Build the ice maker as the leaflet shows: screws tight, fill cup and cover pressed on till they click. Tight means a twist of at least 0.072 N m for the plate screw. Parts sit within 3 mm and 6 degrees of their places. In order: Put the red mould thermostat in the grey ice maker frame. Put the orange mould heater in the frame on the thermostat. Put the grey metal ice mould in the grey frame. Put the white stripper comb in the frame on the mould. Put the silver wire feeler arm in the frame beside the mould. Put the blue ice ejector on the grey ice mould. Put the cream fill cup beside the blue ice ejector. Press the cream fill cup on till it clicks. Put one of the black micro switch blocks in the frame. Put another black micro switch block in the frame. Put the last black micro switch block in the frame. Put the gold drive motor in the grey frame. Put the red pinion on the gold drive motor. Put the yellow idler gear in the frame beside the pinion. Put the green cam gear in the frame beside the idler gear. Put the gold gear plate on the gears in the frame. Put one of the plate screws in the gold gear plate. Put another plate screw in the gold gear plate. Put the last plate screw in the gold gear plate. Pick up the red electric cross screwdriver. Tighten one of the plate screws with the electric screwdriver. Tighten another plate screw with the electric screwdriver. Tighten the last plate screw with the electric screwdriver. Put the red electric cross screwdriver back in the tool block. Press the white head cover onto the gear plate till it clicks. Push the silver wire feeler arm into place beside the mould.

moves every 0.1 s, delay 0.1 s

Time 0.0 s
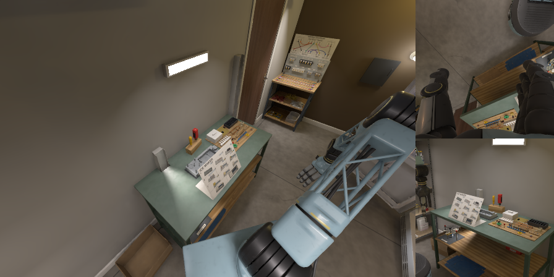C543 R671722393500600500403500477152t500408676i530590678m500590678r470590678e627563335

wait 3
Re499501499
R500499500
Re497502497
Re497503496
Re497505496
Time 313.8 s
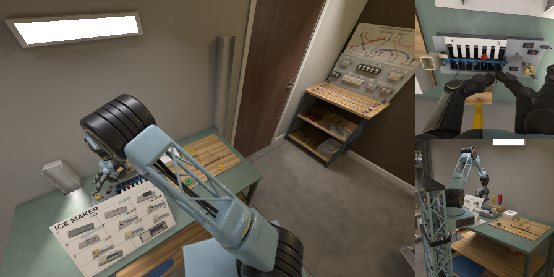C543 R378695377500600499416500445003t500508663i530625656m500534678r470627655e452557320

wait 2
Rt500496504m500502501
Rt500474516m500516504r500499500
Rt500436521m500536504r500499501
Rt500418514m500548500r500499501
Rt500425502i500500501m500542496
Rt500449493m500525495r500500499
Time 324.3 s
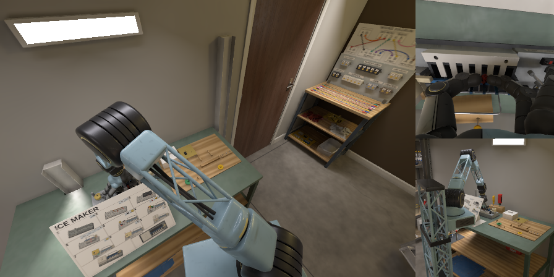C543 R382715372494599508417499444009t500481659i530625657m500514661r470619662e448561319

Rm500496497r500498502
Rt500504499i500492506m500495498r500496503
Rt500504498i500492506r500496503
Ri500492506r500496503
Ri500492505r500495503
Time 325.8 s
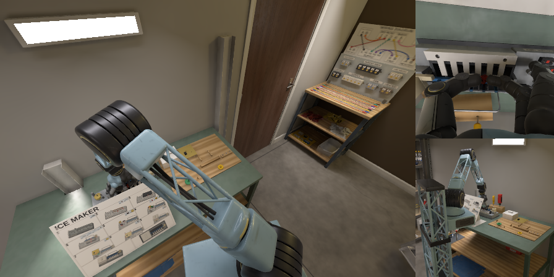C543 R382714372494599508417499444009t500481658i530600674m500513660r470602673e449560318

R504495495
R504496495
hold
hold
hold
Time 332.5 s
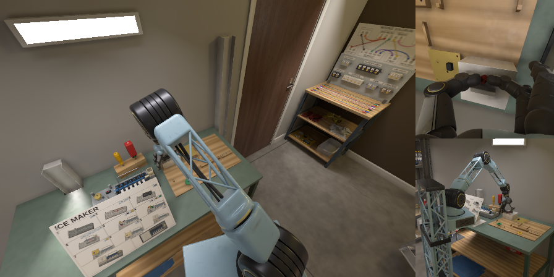C543 R435713428518598510418521446010t500480658i530600674m500514660r470602673e463566346

Rt500494500i500515491m500508500r500515490
Rt500492500i500518488m500509500r500516489
Rt500495500i500515489r500514489
Ri500511492r500510492
Ri500507495
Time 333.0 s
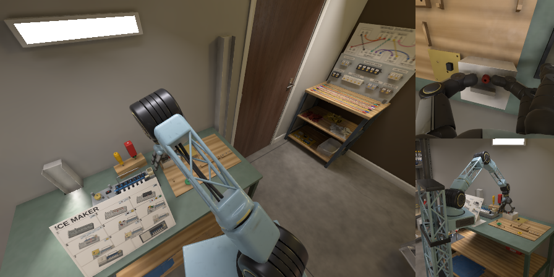C543 R435713428518598510418521446026t500474658i530619661m500523660r470619661e463566346

hold
Ri500501499
hold
Ri500502498r500501500
hold
Ri500503497
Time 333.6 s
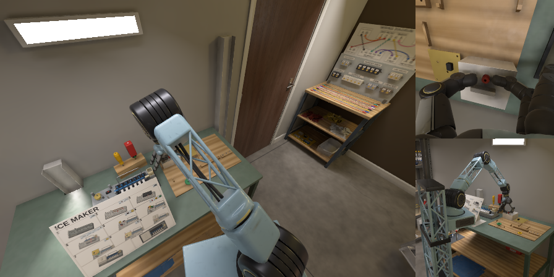C543 R435713428518598510418521446028t500473658i530622659m500524660r470625657e463566346

hold
hold
R501495500497500504500
R502491500495500509500
R502488502493500511500i500504496
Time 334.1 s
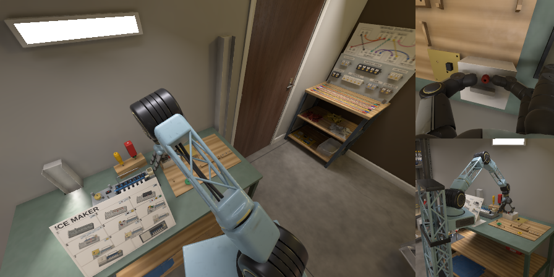C543 R435713428516598509418519446028t500473658i530622659m500524660r470624658e465566347

R500490502493500511500
R497493502495500509500
R498496501497500506500
R499497500
hold
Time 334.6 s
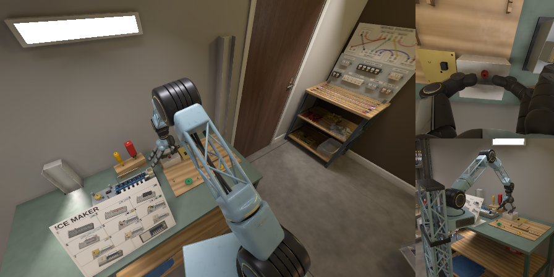C543 R433708428500600500417500445028t500473658i530622659m500524660r470624658e477561355

hold
hold
hold
hold
hold
R500495500t500504500i500502498m500496500
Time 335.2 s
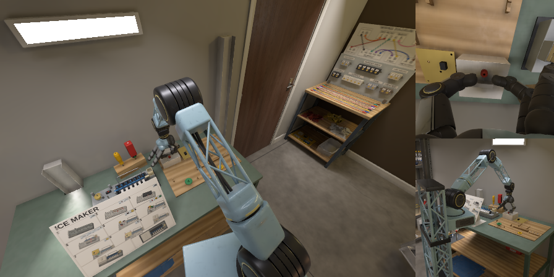C543 R433708428500600500417500445028t500473658i530622659m500524660r470624658e478561355

R500492501t500505500m500495500
R500497501t500505500
R500505501499500500500t500501499m500497498r500500499
R500509500t500499500m500499500r500501499
R500506500m500499500
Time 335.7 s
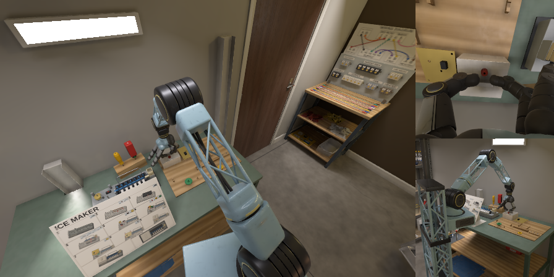C543 R433708429500600499417500445018t500478658i530621660m500519660r470622659e478561355

Rt500501499i500502498m500497499r500502498
Rt500501500i500504497m500499500r500503497
Rt500502500i500505496m500501500r500503497
Rr500505496
Ri500502498
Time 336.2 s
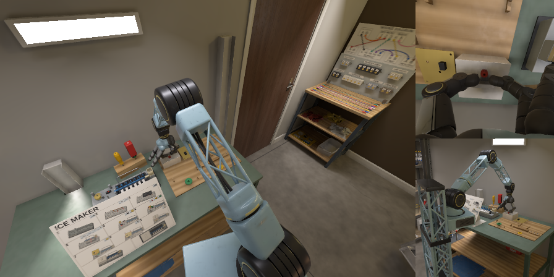C543 R433709429500600499417500445017t500478658i530624657m500518660r470621660e478562356

Rr500503497
hold
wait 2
R500504500
R500508500
R500509500500500501500
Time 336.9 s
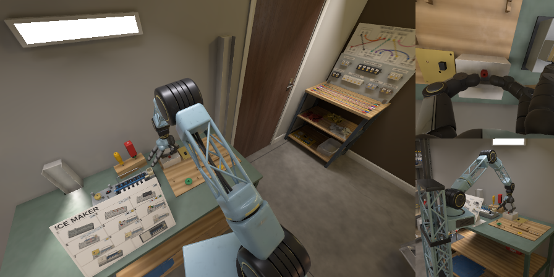C543 R433710429500600499417500445017t500478658i530623659m500519660r470625657e478563356

R500506501
hold
R500501500
hold
hold
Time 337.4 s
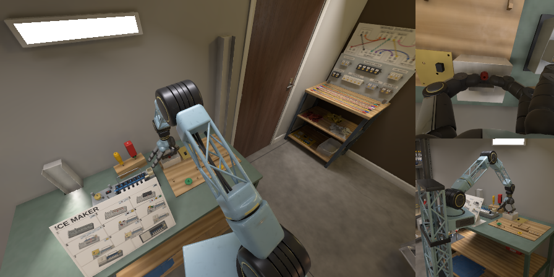C543 R433712429499600499417499445017t500478658i530623659m500519660r470625657e478564357

hold
Rt500503500i500502498m500497500
Rt500505500m500495500
hold
Rt500504500m500495500
Rt500503500
Rt500500499i500502498m500498499r500498502
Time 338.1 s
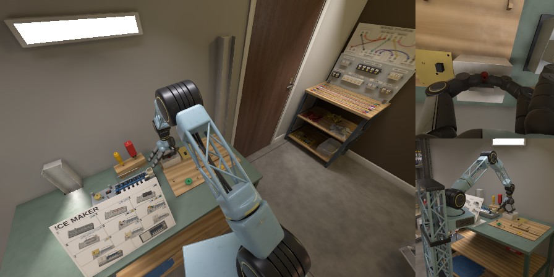C543 R433712429499600499417499445008t500483658i530622660m500515660r470625657e478564357

Rt500501498i500498502m500496497r500493506
Ri500494505
Rt500503499i500493505m500495498r500492506
Ri500494505r500492506
Ri500496503m500496499r500492506
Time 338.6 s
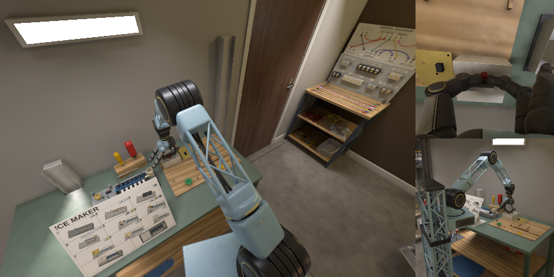C543 R433712429499600499417499445007t500483658i530614666m500513659r470617663e478564357

Rr500492505
Rr500492505
R500499500r500492505
R500493500m500495497r500492504
R500485500
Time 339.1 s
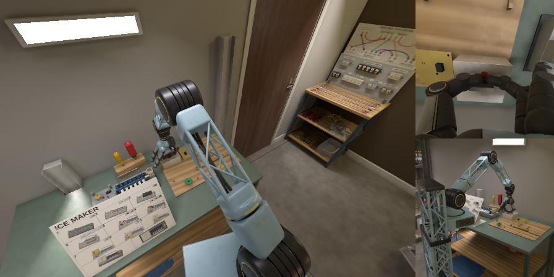C543 R433712429499600499417499445007t500483658i530610669m500514660r470605671e478563357

R500475498
R500470494
R498473482
R495482468e496477475
R492487454e493475469
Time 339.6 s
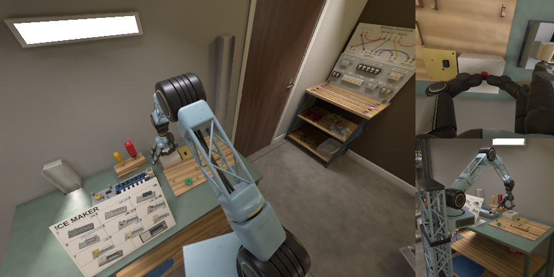C543 R433701426499600500417499445007t500483658i530610669m500513660r470600673e480556352

R490487446e494473466
R487488444e495475467
R482492445
R471498450
R462502454
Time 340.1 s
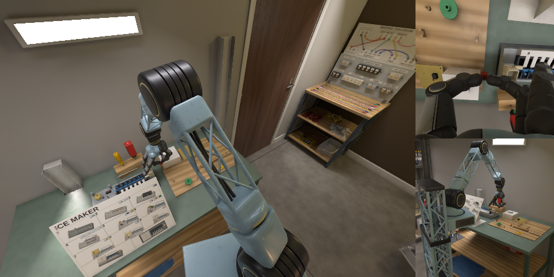C543 R427695400499600500417499445007t500483658i530610669m500513660r470600673e477543336

R456505459
R454506461
R452506464
R451505465e473512479
R449503467e472513479
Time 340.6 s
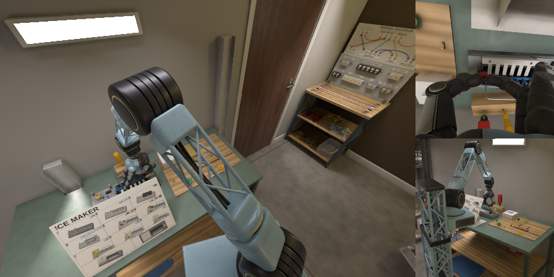C543 R405697379500600500417499445007t500483658i530610669m500513660r470600673e466545325

R449502468e474514480
R449501469e475515482
R448502471e475518483
R445502475500500501500e474522485
R444503482
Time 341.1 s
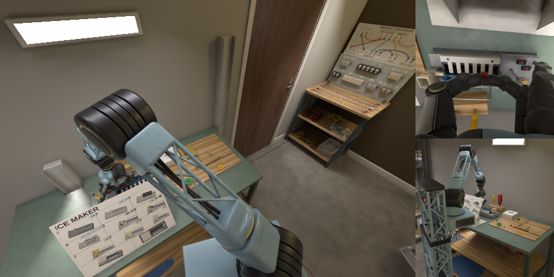C543 R376699362500600499417499445007t500483658i530610669m500513660r470600673e449556314

R443503491
R443503498
R448504501
R456505502
R470509502
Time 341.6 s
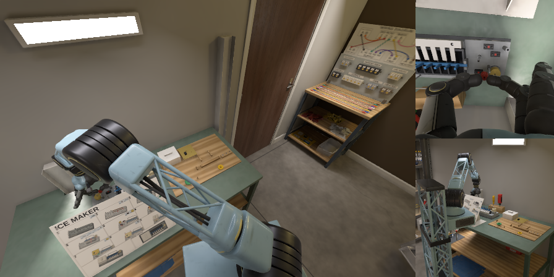C543 R351700359500600499416499445007t500483658i530610669m500513660r470600673e439571313

R483514502
R493517502
R498515501
R500510501
R501505500
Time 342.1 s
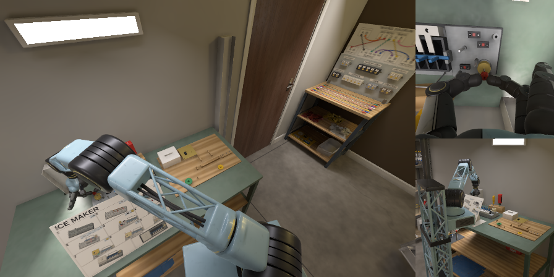C543 R342707359500600499416499445007t500483658i530610669m500513660r470600673e434583314

R501502500
hold
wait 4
R500501500
R500503500501500499500
R501505500
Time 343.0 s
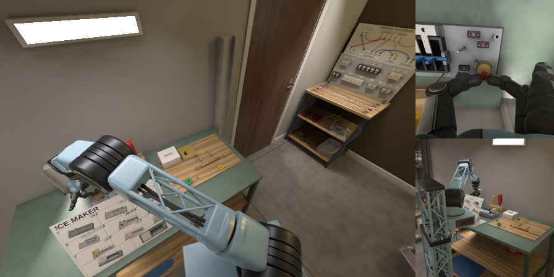C543 R342709359499600499416499445007t500483658i530610669m500513660r470600673e434583315

R501505499501500499500
R501503500
R501501501t500504498i500500499m500496499
hold
R500500501
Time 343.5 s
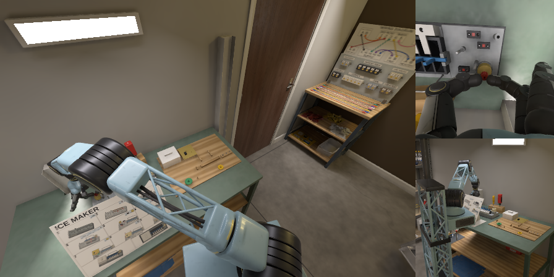C543 R342711360500600501416501445007t500483658i530610669m500513660r470600673e433585314

R499500500
R499500499m500494497
R500500498
hold
R501500499
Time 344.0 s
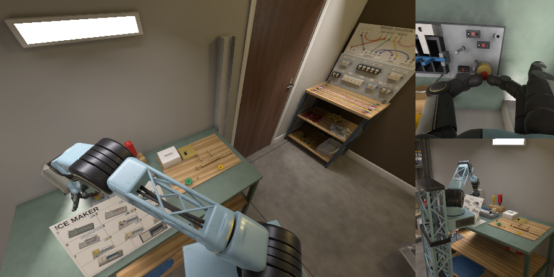C543 R342711359500600501416501445007t500484658i530605672m500514661r470600673e433585314

R502500501
R502501501
R500502501
R499504500
R500505500
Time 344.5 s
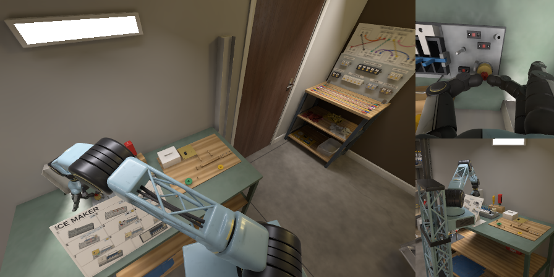C543 R342711360500600501416501445007t500484658i530605672m500514661r470600673e432585314

R501505500
R501504500
hold
hold
R500500500
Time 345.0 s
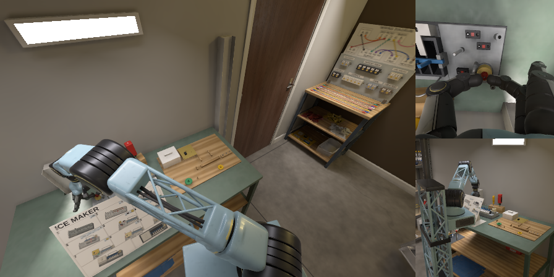C543 R342714360500600501416501445007t500484658i530605672m500514661r470600673e432587314

hold
hold
hold
Rt500501499i500503498m500497498
Rt500499500i500501500m500499500
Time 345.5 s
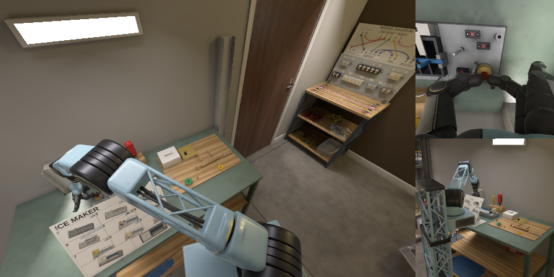C543 R342714360500600501416501445007t500484658i530605672m500514661r470600673e432587314

Rm500501500
Rt500499500
Rt500499500i500502499m500503500r500502499
Rt500496500i500510493m500505500r500512493
Rt500497500i500512492r500515491
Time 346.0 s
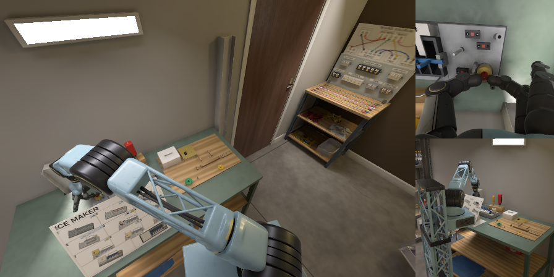C543 R342714360500600501416501445010t500482658i530606671m500515661r470601673e432587314

Ri500513490m500502500r500515491
Rr500512492
Ri500508493m500500499r500510492
Ri500509492
Rr500504496
